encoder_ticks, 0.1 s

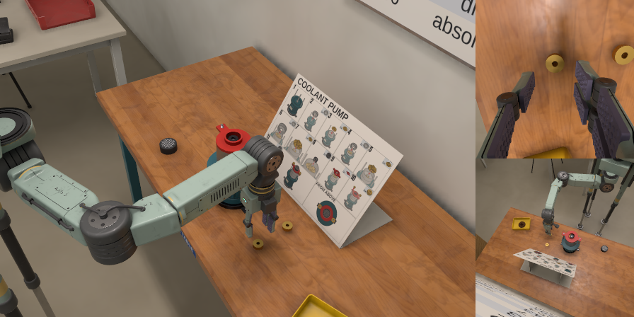R joints 69 95 -88 86 -85 92 -79, 743 -245 837, 0 0 -100, 99 12 0, 45. Torso joints 614. Base. Camera 393 -960 1809, 28 68 -68, 93 -38 0
2828,3132,1043,3025,1086,3096,1145,45,614,0,0,2048

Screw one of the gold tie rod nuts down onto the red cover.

2828,3127,1038,3026,1082,3091,1145,45,614,0,0,2048
